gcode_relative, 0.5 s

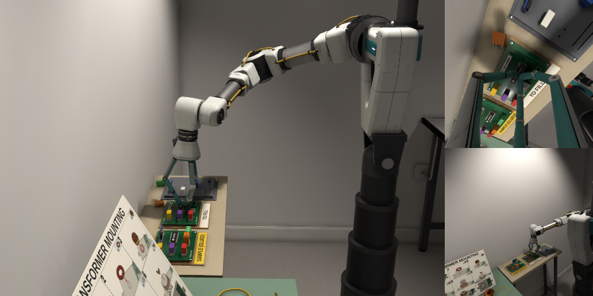R 569 -97 835, 8 6 -99, -100 0 -8, 4, tips 0 -10 196, 2 6 195, -4 6 195. Base. Camera 401 1415 1537, 3 -94 -33, -100 -3 0

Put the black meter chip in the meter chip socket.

G91 G1 X-0.5 Y0.7 Z-5.6 A-1.9 B-0.4 C0.1 S49.7
